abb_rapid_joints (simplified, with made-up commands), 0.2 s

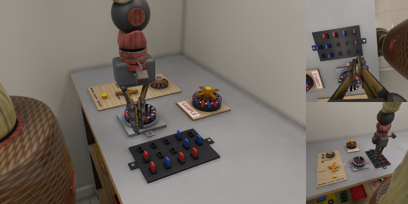R joints -12 -3 36 123 -1 23 -87, 378 71 82, 1 0 -100, -99 -16 -1, 4. Torso joints 261. Camera 335 -479 471, 13 85 -51, 99 -16 -1
MoveAbsJ [-11.9,-2.7,36.5,123.1,-0.9,22.5,-86.7], v10, fine, tool0;
g_MoveTo 3.8;
Set_torso [260.6];

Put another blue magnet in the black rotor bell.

MoveAbsJ [-20.8,-3.3,34.9,122.4,-0.3,25.4,-64.9], v300, fine, tool0;
g_MoveTo 0.0;
